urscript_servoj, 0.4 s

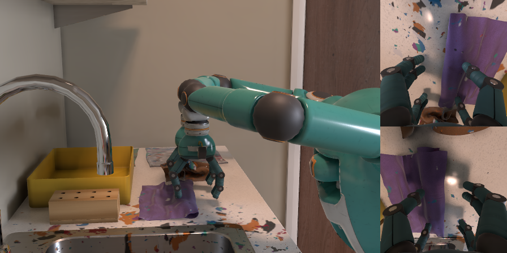R joints 120 49 -74 96 101 -93 -107, 500 -56 38, 0 0 -100, -100 -1 0, 74, tips 0 -46 146, 12 45 147, -12 45 147. L joints 123 50 -80 95 -76 89 72, 501 53 38, 0 0 -100, 100 0 0, 74, tips 0 46 146, 12 -45 147, -12 -45 147. Torso joints 393. Base. Camera 637 1159 412, -11 -98 -18, -99 11 -1
servoj([2.0867, 0.8628, -1.2974, 1.6679, 1.7685, -1.6225, -1.8733]) # right
rq_move(104) # right
set_thumb([0.000, -0.046, 0.146]) # right
set_index([0.012, 0.045, 0.147]) # right
set_middle([-0.012, 0.045, 0.147]) # right
servoj([2.1547, 0.8691, -1.3942, 1.6636, -1.3272, 1.5589, 1.2596]) # left
rq_move(105) # left
set_thumb([0.000, 0.046, 0.146]) # left
set_index([0.012, -0.045, 0.147]) # left
set_middle([-0.012, -0.045, 0.147]) # left
set_torso([0.393])
set_base([0.000, 0.000, 0.0000])

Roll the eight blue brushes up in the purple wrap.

servoj([2.0825, 0.8619, -1.2987, 1.6704, 1.7656, -1.6196, -1.8720]) # right
set_thumb([0.000, -0.047, 0.146]) # right
set_middle([-0.012, 0.046, 0.147]) # right
servoj([2.1517, 0.8690, -1.3951, 1.6667, -1.3296, 1.5555, 1.2617]) # left
